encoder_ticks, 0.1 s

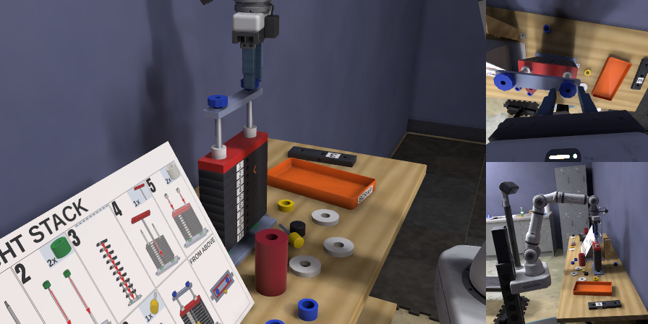R joints 17 12 89 0 80 166, 527 -142 1140, 0 -1 -100, -5 -100 1, 42. Torso joints 439. Camera 347 801 1378, 19 -90 -39, -98 -21 0
2238,2179,3060,2042,2953,3938,42,439

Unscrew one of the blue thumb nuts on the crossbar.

2238,2180,3059,2043,2953,3955,42,439
